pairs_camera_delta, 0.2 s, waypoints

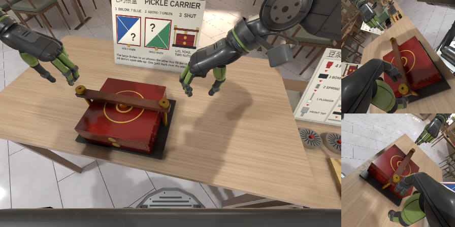R 82 -61 406, 2 57 82, -99 -7 7, 42, tips 14 18 125, 23 76 125, 6 76 125, -10 40 66, -21 39 60. L -314 -99 431, 1 58 82, -100 -5 5, 43, tips 15 -18 124, 23 -76 126, 7 -76 125, -10 -40 66, -21 -39 59. Base. Head 0 55. Camera 506, 0 -57 -82

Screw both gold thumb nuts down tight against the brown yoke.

R: position x=+50 y=-2 z=-5 rotation rx=-0.3 ry=+6.1 rz=+8.8 thumb thumb_x=+0 thumb_y=+0 thumb_z=+0 index index_x=+0 index_y=+0 index_z=+0 middle middle_x=+0 middle_y=+0 middle_z=+0 ring ring_x=+0 ring_y=+0 ring_z=-1 little little_x=+0 little_y=+0 little_z=+0 | L: position x=-12 y=+5 z=-11 rotation rx=+0.0 ry=-8.2 rz=-11.9 grip=-1 thumb thumb_x=+1 thumb_y=+0 thumb_z=+0 index index_x=+0 index_y=+0 index_z=+0 middle middle_x=+0 middle_y=+0 middle_z=+1 ring ring_x=+0 ring_y=+0 ring_z=+0 little little_x=+0 little_y=+0 little_z=+0 | base forward=+0 left=+0 turn_left=+0.0
